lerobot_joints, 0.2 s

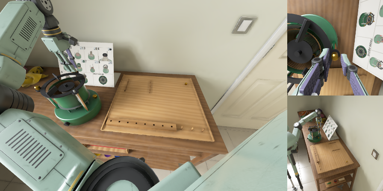R joints -40 111 74 62 79 112 96, 817 67 235, 3 -1 -100, 83 -55 3, 25. Torso joints 605. Base. Head -28 46. Camera 227 -38 506, 61 -33 -72, -47 -88 0
{"j1.pos": -40.1, "j2.pos": 110.7, "j3.pos": 73.6, "j4.pos": 62.1, "j5.pos": 78.7, "j6.pos": 111.7, "j7.pos": 96.3, "grip.pos": 21, "t1.pos": 605.5, "forward.pos": 0.0, "left.pos": 0.0, "turn_left.pos": 0.0, "pan.pos": -28.0, "tilt.pos": 46.0}

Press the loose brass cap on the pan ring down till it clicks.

{"j1.pos": -39.2, "j2.pos": 111.4, "j3.pos": 74.1, "j4.pos": 60.1, "j5.pos": 78.5, "j6.pos": 113.3, "j7.pos": 97.2, "grip.pos": 7, "t1.pos": 605.4, "forward.pos": -0.2, "left.pos": 0.0, "turn_left.pos": 0.0, "pan.pos": -27.9, "tilt.pos": 46.0}
